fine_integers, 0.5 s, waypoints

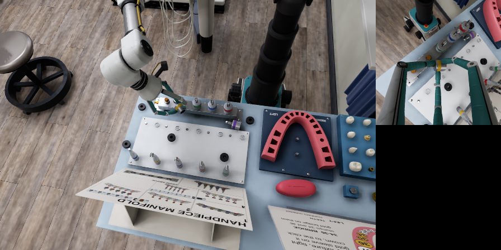R 459 -342 73, -19 43 -88, 93 38 -2, 25, tips 0 -16 198, 17 6 198, -20 10 199. Base. Camera 905 -146 868, -42 -17 -89, -22 97 -8
45868,-34241,7339,-15148,-22362,-3582,2515,0,-1608,19776,1727,617,19787,-2006,1019,19894,0,0,0

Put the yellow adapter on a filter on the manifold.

44323,-34586,9035,-22077,-9932,-2868,1018,0,-1258,19676,826,467,19587,-806,469,19594,-3,13,1
